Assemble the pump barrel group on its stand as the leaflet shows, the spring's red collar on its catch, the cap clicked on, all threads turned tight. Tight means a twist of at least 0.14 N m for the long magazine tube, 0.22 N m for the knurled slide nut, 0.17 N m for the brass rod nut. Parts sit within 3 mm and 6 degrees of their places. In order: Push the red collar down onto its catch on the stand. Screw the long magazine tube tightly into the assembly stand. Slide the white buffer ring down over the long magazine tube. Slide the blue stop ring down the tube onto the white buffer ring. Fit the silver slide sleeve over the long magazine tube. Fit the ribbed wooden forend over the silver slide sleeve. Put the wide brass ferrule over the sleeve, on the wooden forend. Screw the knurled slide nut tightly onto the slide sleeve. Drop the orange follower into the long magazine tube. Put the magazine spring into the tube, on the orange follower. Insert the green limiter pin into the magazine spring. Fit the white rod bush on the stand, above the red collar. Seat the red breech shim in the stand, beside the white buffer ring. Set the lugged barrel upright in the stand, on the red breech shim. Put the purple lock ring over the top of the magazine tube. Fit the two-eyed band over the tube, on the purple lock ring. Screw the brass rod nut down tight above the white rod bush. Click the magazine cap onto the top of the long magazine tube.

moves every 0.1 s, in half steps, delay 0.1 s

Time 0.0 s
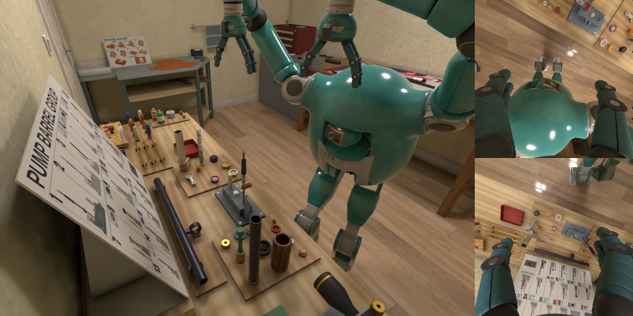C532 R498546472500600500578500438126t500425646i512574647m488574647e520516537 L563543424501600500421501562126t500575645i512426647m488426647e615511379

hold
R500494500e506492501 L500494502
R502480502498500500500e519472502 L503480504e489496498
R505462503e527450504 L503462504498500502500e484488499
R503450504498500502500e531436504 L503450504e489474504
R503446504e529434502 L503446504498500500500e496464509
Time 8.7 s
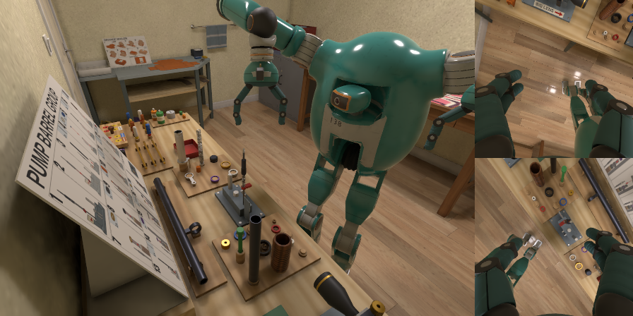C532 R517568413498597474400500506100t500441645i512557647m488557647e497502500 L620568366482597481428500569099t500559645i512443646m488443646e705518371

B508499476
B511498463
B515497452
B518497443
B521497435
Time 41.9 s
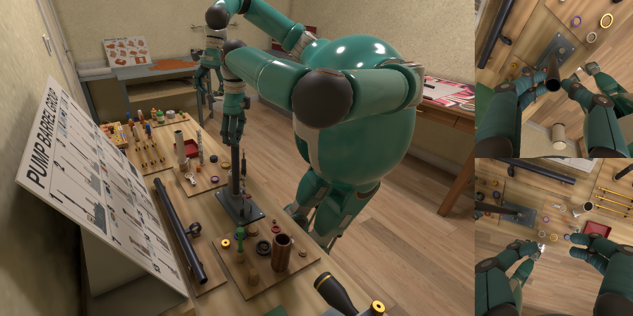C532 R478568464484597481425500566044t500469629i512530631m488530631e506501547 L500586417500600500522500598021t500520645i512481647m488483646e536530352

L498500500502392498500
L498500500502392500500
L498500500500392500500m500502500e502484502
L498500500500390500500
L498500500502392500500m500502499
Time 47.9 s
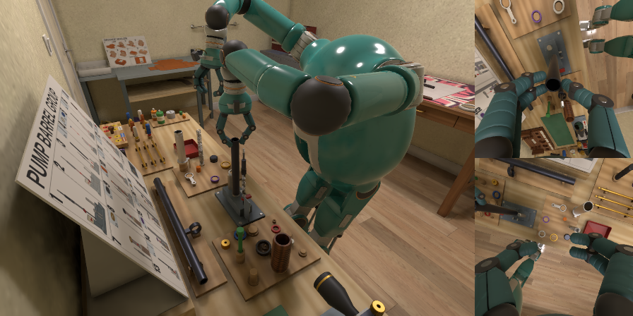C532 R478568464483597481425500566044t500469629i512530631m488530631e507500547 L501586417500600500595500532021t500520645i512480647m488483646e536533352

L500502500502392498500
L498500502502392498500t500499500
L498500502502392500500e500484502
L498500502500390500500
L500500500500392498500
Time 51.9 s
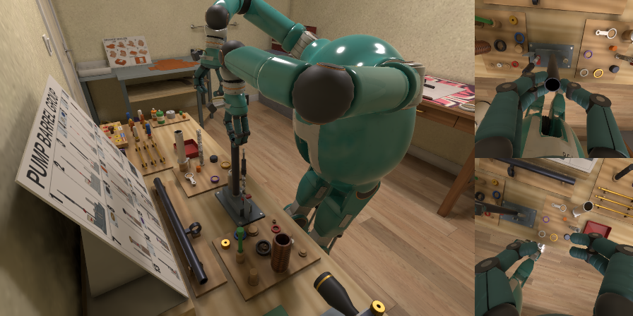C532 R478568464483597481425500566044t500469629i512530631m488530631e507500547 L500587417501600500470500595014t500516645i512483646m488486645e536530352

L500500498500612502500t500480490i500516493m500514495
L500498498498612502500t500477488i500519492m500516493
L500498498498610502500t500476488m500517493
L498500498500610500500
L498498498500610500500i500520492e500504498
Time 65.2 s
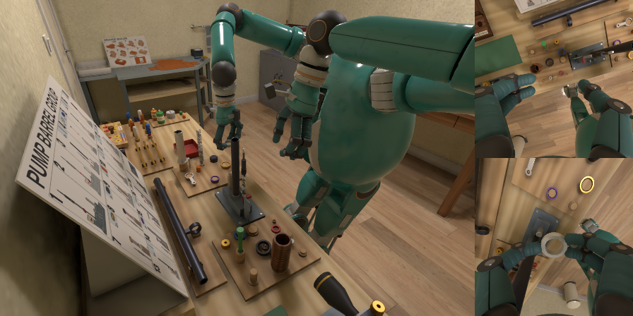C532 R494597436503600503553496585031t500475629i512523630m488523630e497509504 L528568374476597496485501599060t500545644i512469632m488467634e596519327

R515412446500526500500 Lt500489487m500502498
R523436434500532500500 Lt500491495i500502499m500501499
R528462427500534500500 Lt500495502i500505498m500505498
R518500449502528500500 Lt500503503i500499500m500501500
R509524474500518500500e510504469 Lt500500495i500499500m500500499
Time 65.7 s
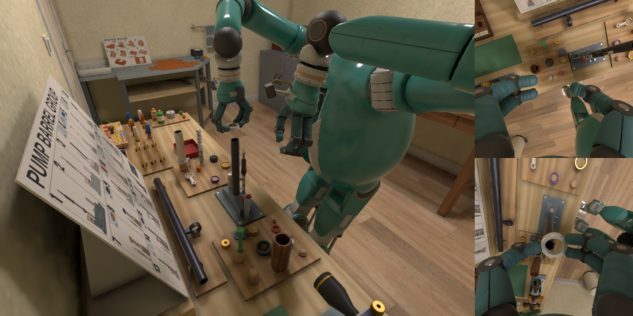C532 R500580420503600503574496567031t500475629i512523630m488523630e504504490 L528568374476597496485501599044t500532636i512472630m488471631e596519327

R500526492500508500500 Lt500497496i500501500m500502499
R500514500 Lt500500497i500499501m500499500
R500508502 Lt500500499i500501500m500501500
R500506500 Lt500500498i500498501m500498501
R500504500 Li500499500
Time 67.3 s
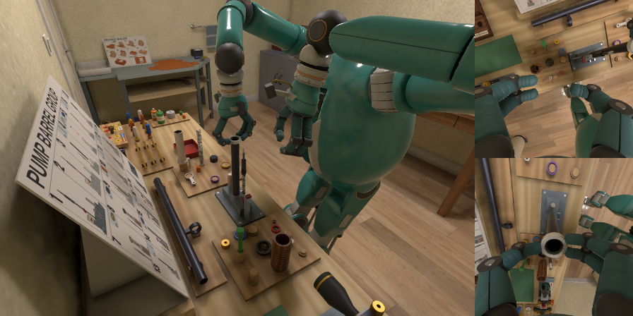C532 R500590418504600502578496563031t500475629i512523630m488523630e503508489 L528568374476597496485501599044t500531630i512470631m488470631e597519327

R498520500479500480500
R498520500475500477500
R500520500474500475500
R500522500474498475500
R500526500474498475500
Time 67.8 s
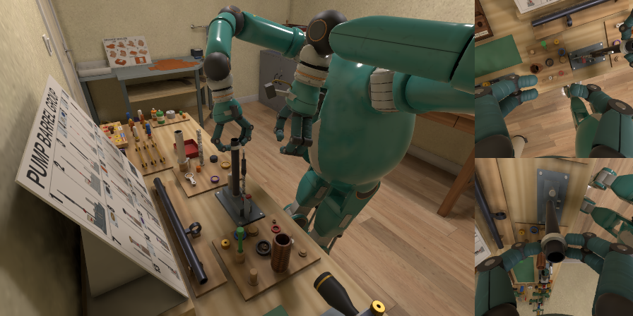C532 R501595417524595482577493564030t500475628i512522629m488523630e494519501 L528568375476597496485501599044t500531630i512470631m488470631e597519327

R500524500474500475500
R498524500474500473500
R498526500474500473500i500496501
R500528500477500476500
R500540500484500483500
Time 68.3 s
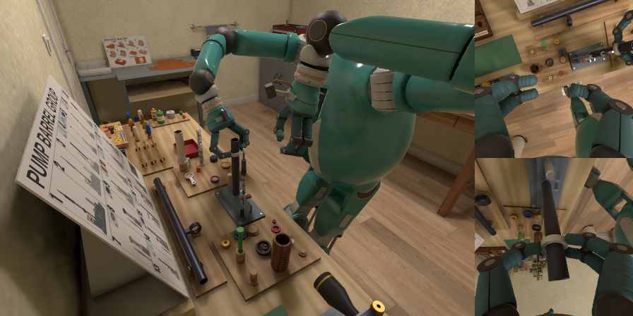C532 R501601417545580461574490566030t500475629i512523630m488522630e489537512 L528568375476597496485501599044t500531630i512470631m488470631e597519327

R500556500490500490500
R500568500
R502574500
R502576498i500494498
R500576500
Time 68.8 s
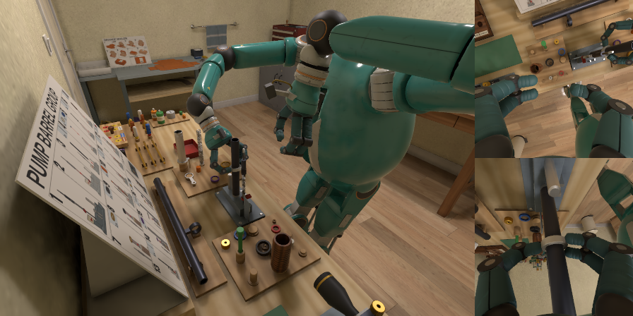C532 R501617417550574456574490567030t500475629i512523631m488522631e489551512 L528568375476597496485501599044t500531630i512470631m488470631e596519327

R500576500
R500570498
R500558498
R500544500500500500500
R500534500
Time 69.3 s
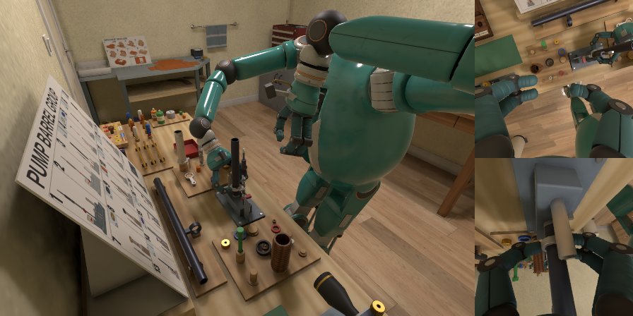C532 R501635417551574456573489567030t500475629i512523630m488522631e492563509 L528568375476597496485501599044t500531630i512470631m488470631e596519327

R500526498t500504498i500496499m500496498
R500514500t500501500i500499500m500499500
Rt500499500i500501500m500501500
Rt500498500i500502501m500503500
R500504500t500496500i500504501m500504500
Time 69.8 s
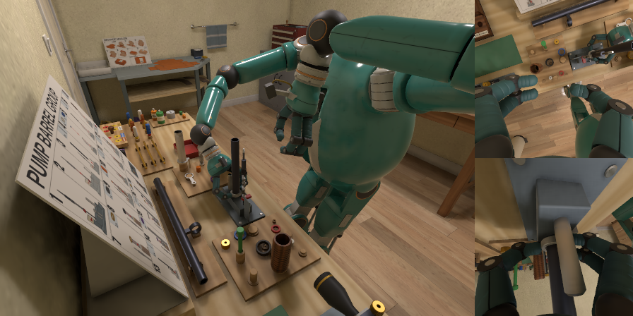C532 R502638417551574456573489567031t500474629i512523630m488523631e492565508 L528568375476597496485501599044t500531630i512470631m488470631e597519327

R500504500t500496500i500504501m500504500
Rt500498500i500504501m500503500
Rt500499500i500505502
hold
Ri500505503
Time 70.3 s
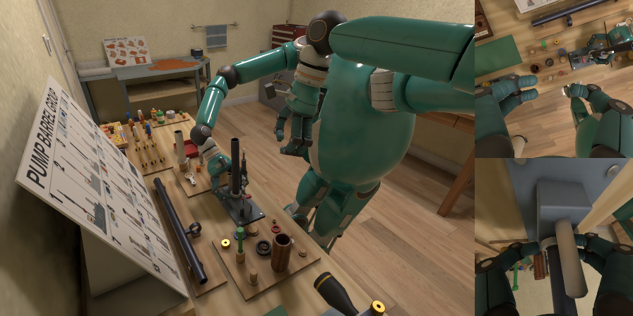C532 R501639417551574456573489567038t500471629i512525629m488527631e492565508 L528568374476597496485501599044t500531630i512470631m488470631e596519327

Ri500505503
Ri500505503
Ri500506503
hold
Ri500506504
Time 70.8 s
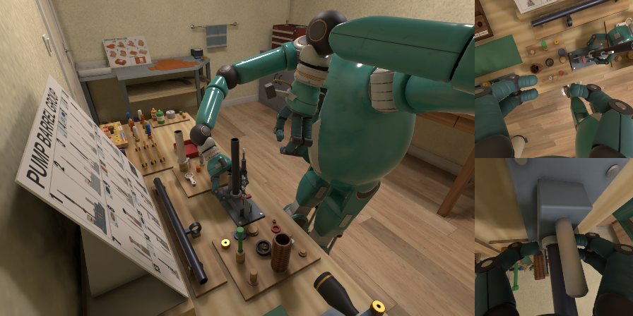C532 R501639417551574456573489567039t500471629i512527629m488527631e492565508 L528568374476597496485501599044t500531630i512470631m488470631e596519327

hold
R498494509 L495512503500498498500t500499500i500501500m500501500
R493478524 L487534507502496498500
R485460536499496504500i500502501m500501500 L478558511501492496500e458514496
R480444541494490511500i500498498 L470576512501490494500e444524497
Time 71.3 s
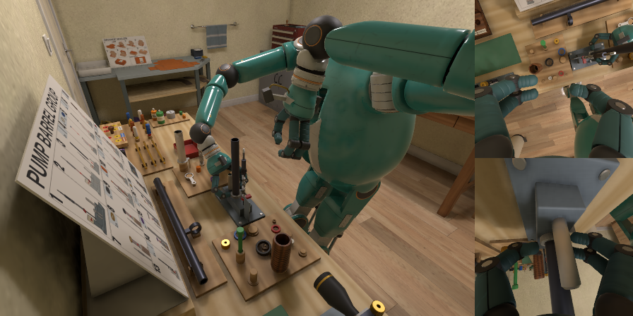C532 R500636420550575457573490567042t500471629i512532633m488527631e491561513 L526573375477597496483500599043t500531630i512470631m488470631e591521326

R474434544488478521500t500500501i500497498e488442550 L464588514500486492500e429534501
R472428551485466534500i500497498 L462594514502484489500
R468418552482458543500 L462592516501480487500
R470422553483454544500 L466596515503476483500
R475428554484454542500 L468594515503478485500
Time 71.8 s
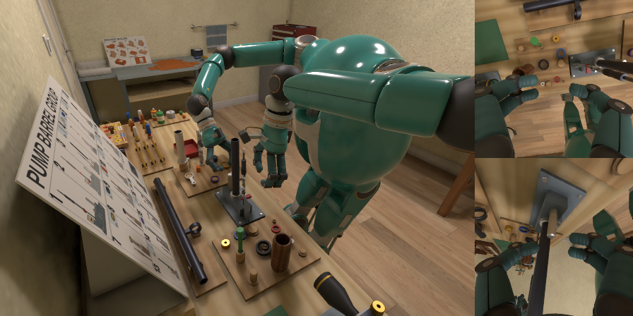C532 R492616433540582459550518585041t500470630i512529631m488528631e489544528 L517598379489599494468502595043t500530630i512471631m488470631e570533328

R475430556486454542500 L472596512501482487500
R476432560489454543500 L473598510502486489500e451552518
R477436564491454543500 L471596506503490493500
R474432569493452542500 L468596505501492496500
R472430571494452542500 L470596504501494496500
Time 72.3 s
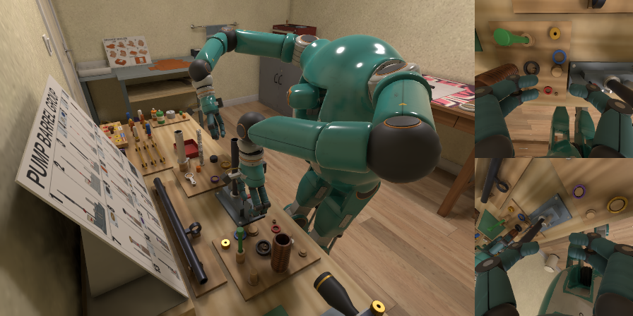C532 R485600448523589462504538592041t500470630i512529631m488528631e493533541 L510622381500600495456504589043t500530630i512471631m488470631e559545332

R472430569498454541500 L474582501502496498500
R473428567500454541500e535456552 L480562500502498498500
R476424562502454540500 L486538501
R477424558504454540500 L494518501
R480434549505460536500
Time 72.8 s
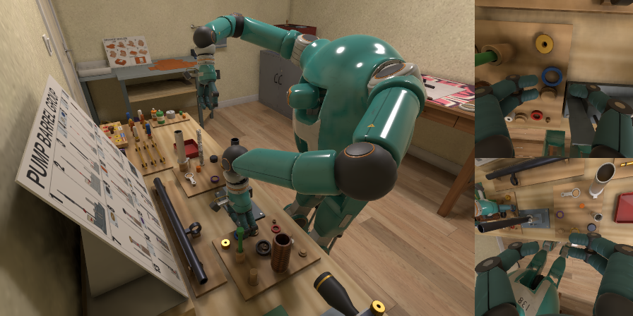C532 R477579467502594466449531581041t500470630i512529631m488528631e502522557 L503641382504600496453505588043t500530630i512471631m488470631e553557337

R485448538506470527500 L500500500
R490468522504480518500
R496484509502490508500
R498494502500496502500
hold
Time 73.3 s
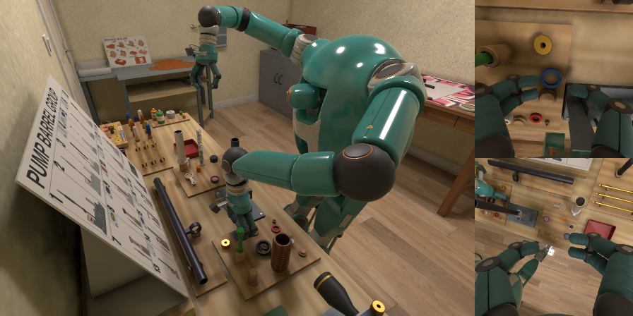C532 R473567476490594468425514565041t500470630i512529631m488528631e507518564 L503642382503600496453505588043t500530630i512471631m488470631e553558337

hold
R500502500
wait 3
Rt500495506i500505506m500505506
Rt500483514i500519514m500519514
Rt500467516i500535516m500535516
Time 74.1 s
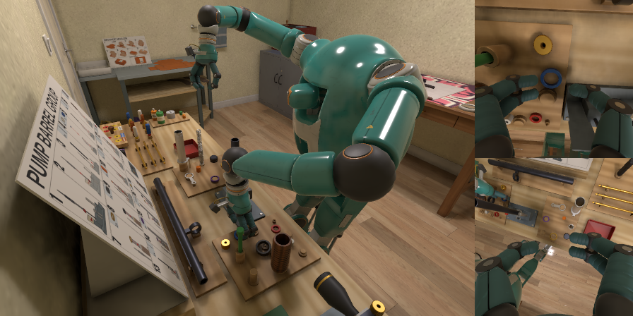C532 R473567476490594468425514565053t500465636i512535637m488535637e507518564 L503642382503600496453505588043t500530630i512471631m488470631e553558337

Rt500462510i500538509m500538509
Rt500475503
Rt500485499i500512499m500513499
hold
hold
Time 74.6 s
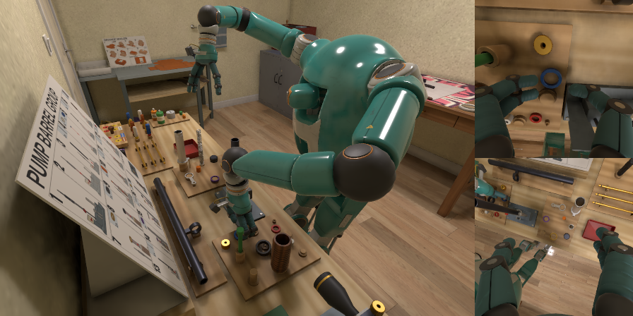C532 R473567476490594468425514565126t500426646i512573646m488574646e507518564 L503642382503600496453505588043t500530630i512471631m488470631e553558337

L500516498500498500500
L497532496
L500536498
L500528498
L500516498
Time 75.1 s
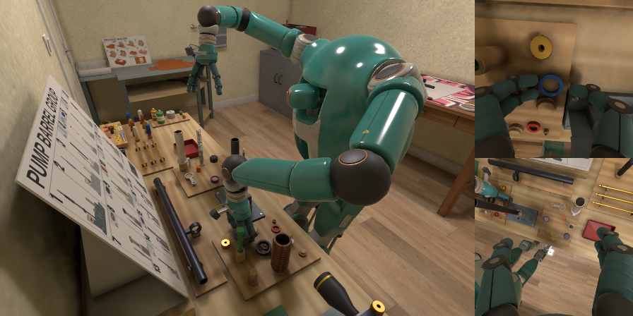C532 R473567476490594468425514565126t500425646i512574646m488574646e507518564 L503649381504600496452505588043t500530630i512471631m488470631e552561338

hold
hold
Lt500495500i500504500m500504500
Li500505500m500505500
Lt500500499
Lt500501499i500505500m500505500
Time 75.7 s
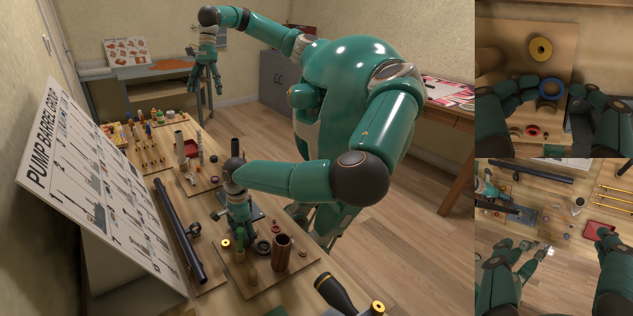C532 R473567476490594468425514565126t500425646i512574646m488574646e507518564 L503649382503600496452505588038t500528630i512474630m488473631e552562338

Li500505500m500505500
Li500500501m500500501
Lt500496499i500501499m500501499
Lt500494498i500502499m500502499
Lt500491497i500505498m500506498
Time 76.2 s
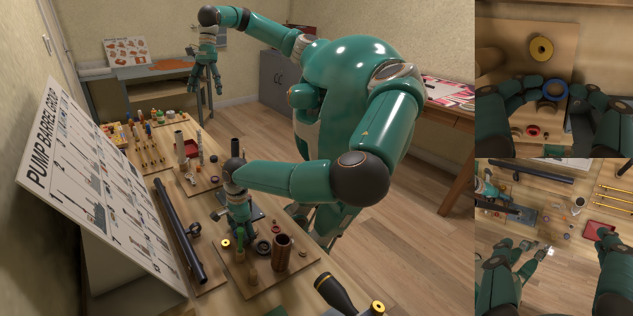C532 R473567476490594468425514565126t500425646i512574646m488574646e507518564 L503649381503600496452505588035t500529629i512477630m488476630e552562338

Lt500492498
Lt500492498i500504499
Lm500505499
hold
Lm500506498
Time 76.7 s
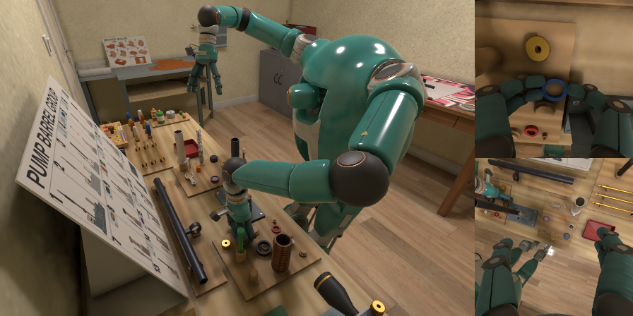C532 R473567476490594468425514565126t500425646i512574646m488574646e507518564 L503649382503600496452505588030t500526629i512480629m488477630e552562338

Rt500509500i500491500m500491500 L500494500
Rt500512500i500488500m500488500 L500482500
Ri500488500m500488500 L495462505500504500500
Rt500508499i500489500m500489500 L490442512500510500500
Rt500507500i500488500m500489500 L485424517500516500500
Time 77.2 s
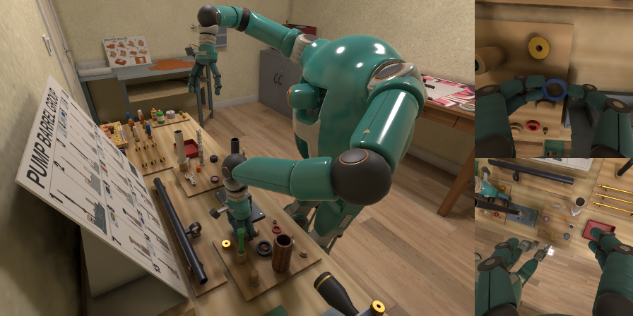C532 R473567476490594468425514565108t500436646i512561647m488562647e507518564 L503644382503600496454505589030t500526629i512480630m488477630e552558338

Rt500506500i500488500m500489500 L484412522502522500500
Rt500506500i500489500m500489500 L481404524502528500500e483448508
Rt500507500i500488500m500489500 L480400523500530498500e482444510
Rt500508500i500488500m500488500 L480398521500530498500
Rt500508500i500488500m500488500 L481402518502532498500
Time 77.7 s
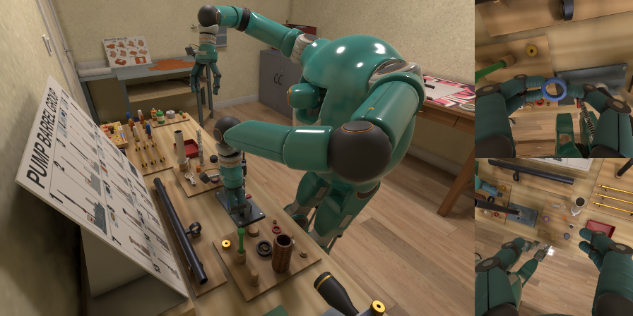C532 R473567476490594468425514565084t500445646i512546647m488547647e508518564 L498621387503600496473504596030t500526629i512480630m488477630e549547339

Rt500509500i500489500m500488500 L481400518502536500500
Rt500509500i500495500m500495500 L485398517500538500500
Rt500509500i500495500m500495500 L493400526500542500500
Rt500509500m500496500 L502408540500546500500
Rt500500499i500498500m500498500 L510420559500548500500
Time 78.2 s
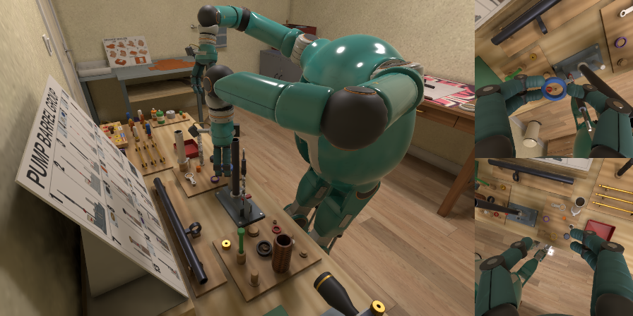C532 R473567476490594468425514565056t500460646i512532647m488533647e508518564 L494591394502600497512503599030t500526629i512480630m488477630e544533343

Rt500506499i500494499m500493499 L518434576500548500500t500493498i500505499m500507498
Rt500504500i500499500m500499500 L523460581500550500500
Rt500505500 L520492577500554500500t500495499
Ri500501500m500500499 L515516560500548500500t500496499i500504498m500506498e474504530
Rt500503500i500502500m500501500 L509528535500532502500
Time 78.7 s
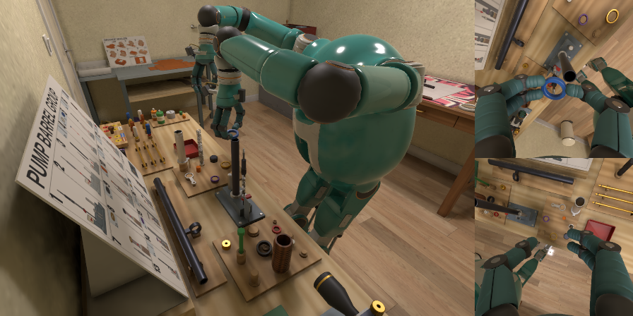C532 R473567476490594468425514565046t500466646i512529647m488530647e508518564 L498580414500600496557503582029t500525629i512480630m488477631e535529353

Ri500501500 L505528513500516502500t500496499
L503522504
L500512500
L498506500
L500504500
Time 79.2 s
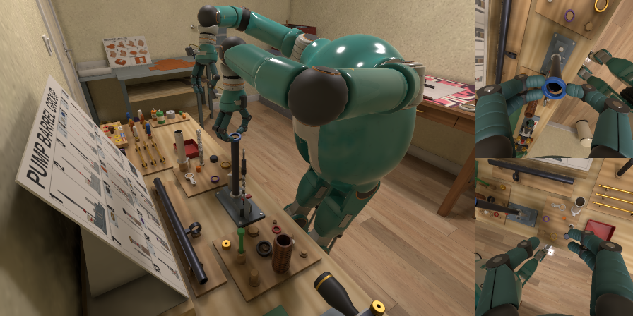C532 R473567476490594468425514565045t500468646i512530647m488530647e508518564 L499585417499600496566504575029t500525629i512480630m488477631e535532354

L500504500
Lt500497499i500503498
hold
hold
hold
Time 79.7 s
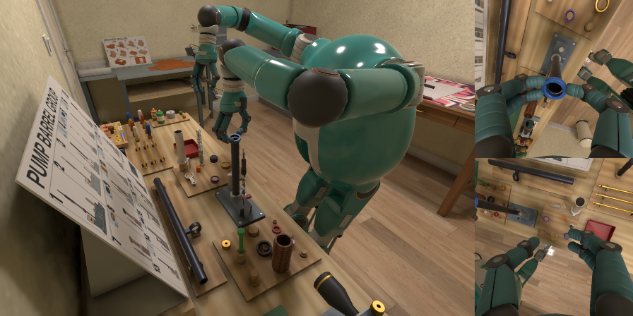C532 R473567476490594468425514565045t500468646i512530647m488530647e508518564 L499586417499600497566503575029t500525629i512481630m488478631e535532354

L500500500492500500500
L500500500482500502500
L500500502480500502500
L500500502484500501500
L502506500490500502500
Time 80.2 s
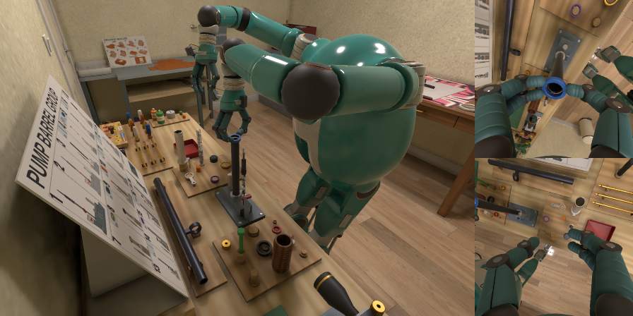C532 R473567476490594468425514565045t500468646i512530647m488530647e508518564 L499586417498599485566513574029t500525629i512481630m488478631e531530359

L502510498
L500516500
L500522500499500496500
L500526500491500486500
L500524500483502475500e474494542
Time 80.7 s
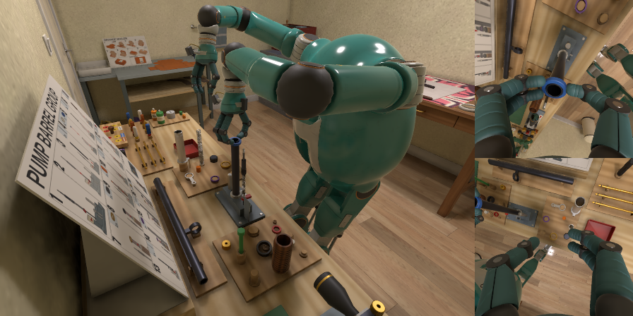C532 R473567476490594468425514565045t500468646i512530647m488530647e508518564 L499590417500598481566514574029t500525629i512481630m488478631e529532361

L500524500480502472500t500495499i500503499m500506497e473478555
L500526500477500470500t500496499e474474561
L500526500477500470500e474478569
L502528500479500470500t500495499e476484570
L502526500479500470500t500494498i500504498m500507496e479490574
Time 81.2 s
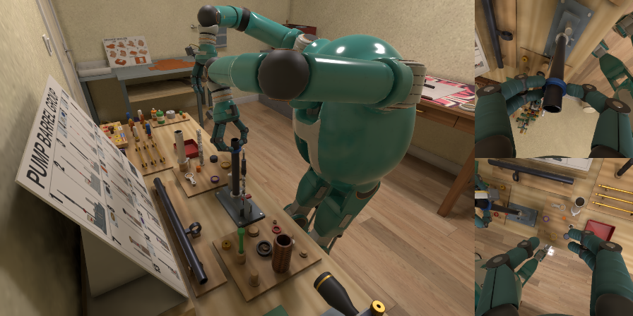C532 R473567476490594468425514565045t500468646i512530647m488530647e507518564 L500596417526589463570510571029t500525629i512481630m488478631e522526379

L502528498479500470500i500505498e479502576
L504536497483500475500e482514569
L502546498486500482500m500508496e488522558
L502560498492500489500i500503499e491522547
L504574497e492530530
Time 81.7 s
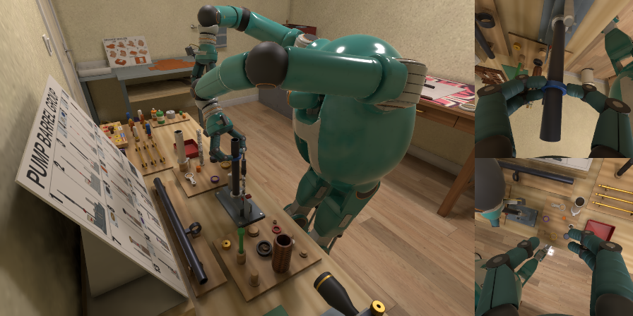C532 R473567476490594468425514565045t500468646i512530647m488530647e508518564 L500605416545574450571505570028t500525629i512482628m488478631e518530396

L504582497e491544516
L504582497
L504582497
L504578497
L504568497
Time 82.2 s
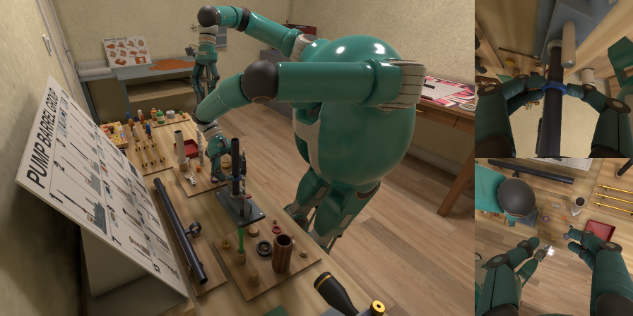C532 R473567476490594468425514565045t500468646i512530647m488530647e507518564 L500625416545573449571505570028t500525629i512482628m488478631e516543401

L504554497
L504540497
L504530497t500495499i500502500m500506497
L504518497t500498500i500501500m500502499
L504510497t500501500i500499500m500499500
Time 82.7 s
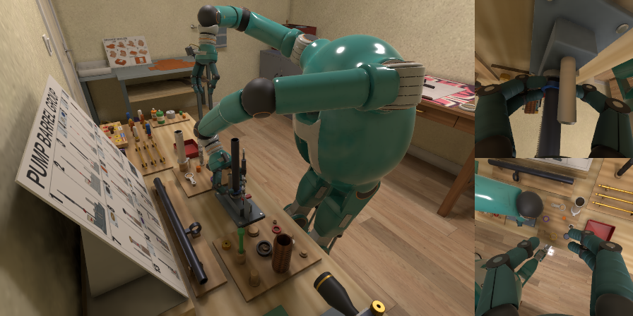C532 R473567476490594468425514565045t500468646i512530647m488530647e507518564 L500636416545573449571505570028t500525629i512482628m488478631e516550403

Lt500502500i500498500m500498500
Lt500503500i500497500m500496500
Lt500505501i500496501m500495500
Li500492502
Lt500501500i500492502
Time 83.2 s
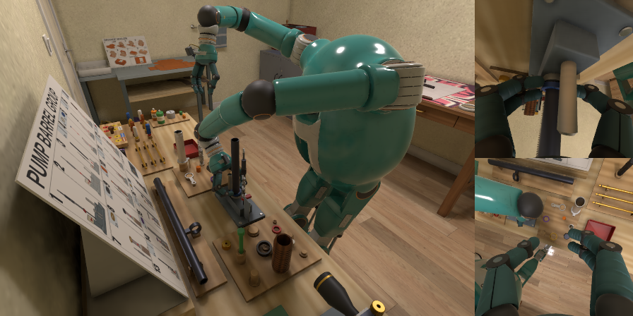C532 R473567476490594468425514565045t500468646i512530647m488530647e507518564 L501637416545573449571505570037t500530630i512478628m488474631e516550402

Li500495502
hold
Lt500499500
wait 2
L495478507
L489456515
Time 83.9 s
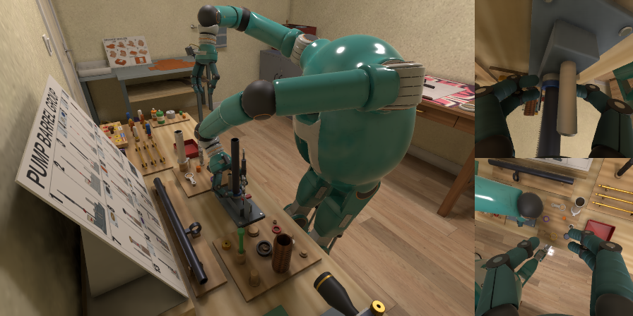C532 R473567476490594468425514565045t500468646i512530647m488530647e507518564 L501637416545573449571505570040t500529630i512472631m488472631e516549402

L485442517
L483440516
L476430513502496508500
R498502498t500504500i500496500m500496500 L471424506501488516500
R485512495504498501500t500506499i500496499m500496499 L461416490503480526500e508424472
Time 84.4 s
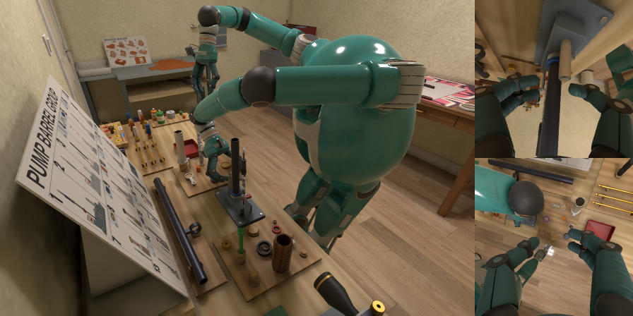C532 R473567476490594468425514565044t500469646i512530647m488530647e507518564 L495619420543576451569507572040t500529630i512472631m488472631e516537402

R467528490510496500500t500503500i500497500m500497500 L457414468505476534500
R448544484516494499500t500506498i500495499m500495499 L458418445505474536500
R437560483520492498500t500513497i500490498m500490498 L469428429507472535500
R431566482522492497500t500502500i500499500m500499500 L487430417510472537500
R433564481522490497500t500496502i500503501 L509434414509472535500
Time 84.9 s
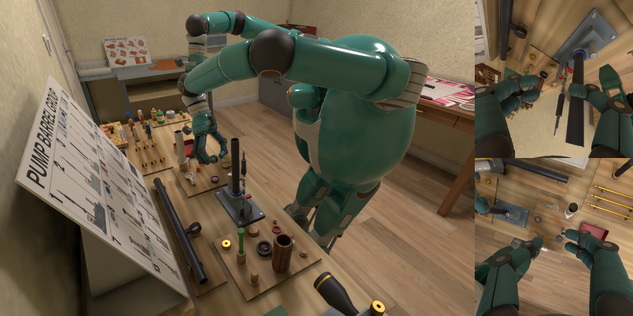C532 R461578473493598480422507562024t500480643i512521645m488521645e498523550 L485598408527589464545522587040t500529630i512472631m488472631e524515381

R437566481523488495500m500505501e463524412 L536438417511472534500e584426384
R445564481523486495500t500496501m500503501 L558446425513472534500e601432387
R460556484518488496500i500501500 L574448431515474534500
R478544490511490496500 L583452440515476532500
R489522498508494498500 L589452447516476529500
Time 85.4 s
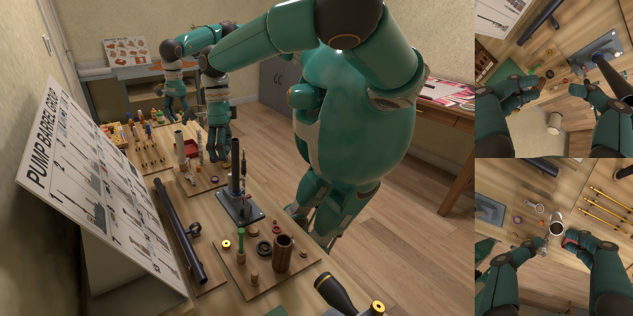C532 R447595468499600498416500554035t500474646i512526647m488526647e490530530 L498583387503598479514520597040t500529630i512472631m488472631e553500351

R498510500 L592454452517476525500
R500502500 L593456454517478525500
L589458457517478523500
L574466464514482518500
L552476475511488512500
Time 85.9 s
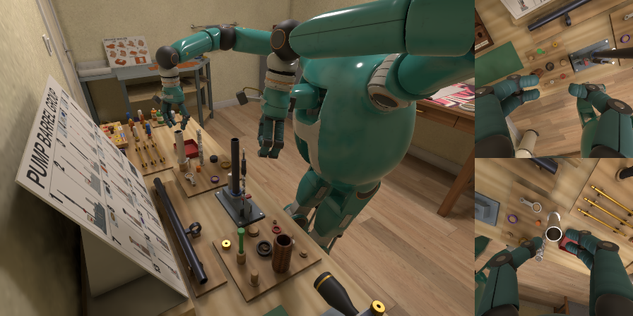C532 R446597468499600501415499552035t500473646i512526646m488526647e490531528 L522571376480598493489505599040t500529630i512472631m488472631e593507331

L528488486505494505500
L509496496502498502500
L502500500
hold
hold
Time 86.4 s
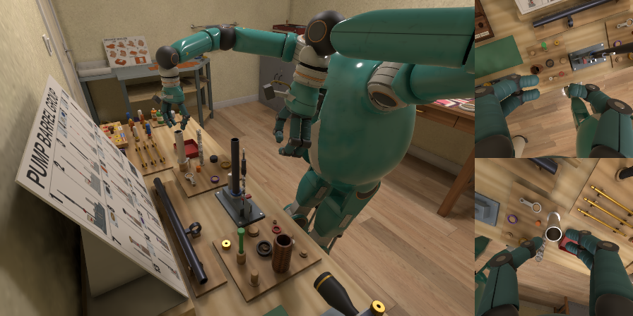C532 R446597468499600501415499552035t500473646i512526646m488526647e490531528 L527568373476597496485500599040t500529630i512472631m488472631e600511329

Lt500501502i500498502m500498502
Lt500510509i500489510m500488510
Lt500528516i500472516m500472516
Lt500535514i500466514m500465514
Lt500532507i500471507m500471507
Li500484501m500484501
